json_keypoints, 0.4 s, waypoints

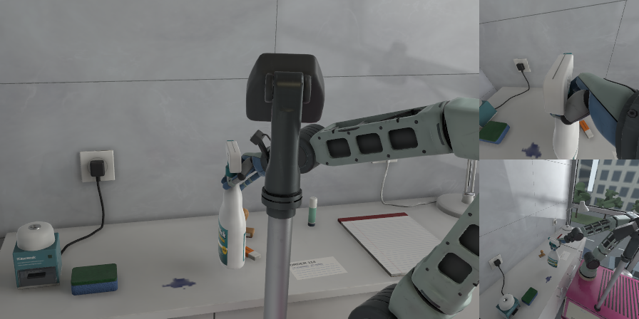R 544 194 1024, 15 72 -68, 99 -17 5, 10, tips 11 29 103, 15 46 104, 3 56 104, -11 61 102, -24 53 92. Camera -467 427 1441, 91 -24 -33, -24 -97 2
{"arm": {"points": [525.5, 108.2, 1105.3, 529.2, 196.7, 1023.0, 558.5, 191.8, 1024.4], "thumb": [11.3, 28.7, 102.9], "index": [14.7, 46.4, 103.8], "middle": [2.8, 55.7, 104.1], "ring": [-11.1, 61.5, 101.5], "little": [-23.8, 53.0, 91.7]}}

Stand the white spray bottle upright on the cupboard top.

{"arm": {"points": [531.3, 117.3, 1109.5, 544.8, 206.1, 1029.2, 564.3, 201.7, 1030.2], "thumb": [11.1, 58.9, 87.0], "index": [16.4, 32.4, 97.9], "middle": [3.9, 46.3, 100.2], "ring": [-10.5, 55.9, 100.5], "little": [-21.1, 50.1, 90.9]}}
